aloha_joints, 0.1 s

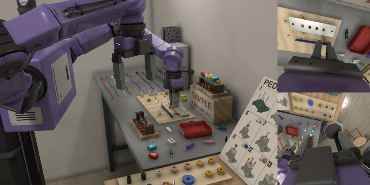R joints 155 54 53 110 87 121 -125, 410 -246 313, 1 0 -100, -76 -65 0, 94. L joints 115 30 53 88 91 81 40, 553 158 65, 0 0 -100, 29 -96 0, 19. Torso joints 698. Base. Camera 441 -968 545, -3 94 -35, 100 1 -6
[1.999, 0.517, 0.924, 1.533, 1.589, 1.410, 0.704, 0.21, 2.711, 0.948, 0.928, 1.920, 1.510, 2.111, -2.190, 1.00, 0.698, 0.000, 0.000, 0.000]

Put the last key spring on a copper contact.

[1.996, 0.516, 0.923, 1.531, 1.588, 1.404, 0.713, 0.21, 2.710, 0.947, 0.928, 1.919, 1.510, 2.111, -2.190, 1.00, 0.698, 0.000, 0.000, 0.000]
